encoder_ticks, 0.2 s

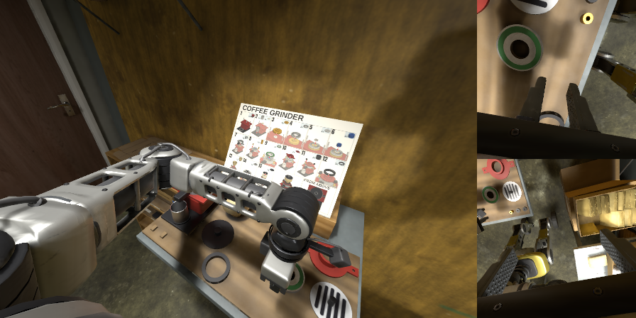R joints 169 48 -126 94 -40 115 -139, 301 -278 542, 0 0 -100, 0 -100 0, 110. L joints 72 30 -87 121 73 -93 -1, 319 63 125, 0 0 -100, -100 3 0, 29. Torso joints 476. Base. Camera 117 45 550, 72 43 -54, 51 -86 0
3974,2598,610,3123,1588,3360,464,110,2863,2384,1056,3428,2881,994,2038,29,476,0,0,2048

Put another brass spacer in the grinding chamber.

3974,2599,609,3124,1588,3360,465,110,2836,2279,1031,3386,2842,993,2103,29,476,0,0,2048
